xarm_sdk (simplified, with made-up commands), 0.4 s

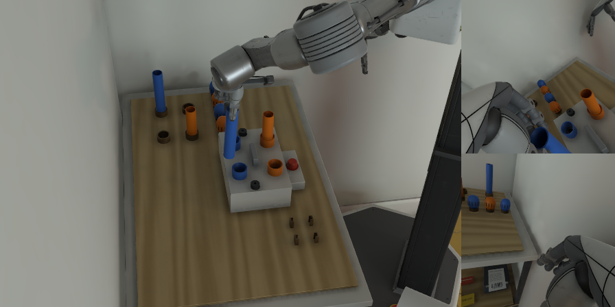R 274 -204 900, 5 33 -94, 99 -11 1, 104, tips 9 -10 133, 25 112 135, 7 113 135, -11 113 131. L 437 372 1090, 1 0 -100, -51 86 -1, 22, tips 15 -30 134, 26 -69 135, 7 -68 135, -11 -47 60. Base. Camera -49 1509 2079, 29 -68 -68, -92 -39 -1
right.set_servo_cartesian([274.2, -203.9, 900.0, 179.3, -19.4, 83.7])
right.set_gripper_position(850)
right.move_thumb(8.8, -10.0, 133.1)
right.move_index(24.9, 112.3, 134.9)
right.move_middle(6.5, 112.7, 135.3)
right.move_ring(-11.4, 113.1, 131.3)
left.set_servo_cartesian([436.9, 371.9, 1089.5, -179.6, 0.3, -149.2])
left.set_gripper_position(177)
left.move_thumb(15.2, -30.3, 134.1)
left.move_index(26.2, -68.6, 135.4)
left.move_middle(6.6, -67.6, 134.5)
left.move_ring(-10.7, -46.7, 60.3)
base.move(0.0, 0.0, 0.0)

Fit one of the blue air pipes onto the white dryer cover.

right.set_servo_cartesian([274.6, -203.9, 900.0, 179.4, -19.4, 83.7])
right.move_thumb(8.8, -9.9, 133.1)
right.move_index(24.9, 112.2, 134.9)
right.move_middle(6.5, 112.7, 135.4)
right.move_ring(-11.4, 113.0, 131.4)
left.set_servo_cartesian([410.0, 382.3, 1083.3, -180.2, 0.0, -151.1])
left.set_gripper_position(55)
left.move_thumb(16.2, -54.3, 126.1)
left.move_index(23.2, -53.6, 130.4)
left.move_middle(6.6, -58.6, 130.5)
left.move_ring(-10.7, -46.8, 60.3)
base.move(-0.1, 0.1, 0.0)
